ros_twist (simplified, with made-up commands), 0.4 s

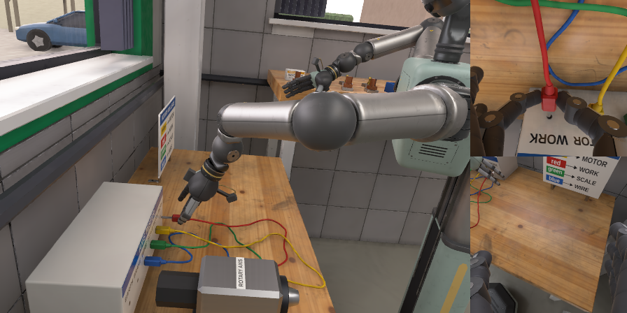R 456 -243 320, 60 55 -58, 73 -68 11, 126, tips 0 -75 145, 23 74 147, 0 74 147, -23 74 147. L 622 346 63, 43 12 -90, -30 95 -2, 12, tips 0 16 144, 23 -77 146, 0 -13 145, -23 -79 145. Base. Camera 261 1050 555, 29 -88 -37, -93 -34 9

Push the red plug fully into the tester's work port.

right_twist: {linear: {x: 0.000, y: 0.000, z: 0.000}, angular: {x: 0.00, y: 0.00, z: 0.00}}
right_gripper: {position: 0.126}
right_thumb: {thumb_x: 0.000, thumb_y: 0.000, thumb_z: 0.000}
right_index: {index_x: 0.000, index_y: 0.000, index_z: 0.000}
right_middle: {middle_x: 0.000, middle_y: 0.000, middle_z: 0.000}
right_ring: {ring_x: 0.000, ring_y: 0.000, ring_z: 0.000}
left_twist: {linear: {x: 0.039, y: 0.015, z: 0.001}, angular: {x: 0.00, y: 0.00, z: 0.00}}
left_gripper: {position: 0.000}
left_thumb: {thumb_x: 0.000, thumb_y: 0.000, thumb_z: 0.000}
left_index: {index_x: 0.000, index_y: 0.000, index_z: 0.000}
left_middle: {middle_x: 0.000, middle_y: 0.000, middle_z: 0.000}
left_ring: {ring_x: 0.000, ring_y: 0.000, ring_z: 0.000}
cmd_vel: {linear: {x: 0.000, y: 0.000}, angular: {z: 0.000}}
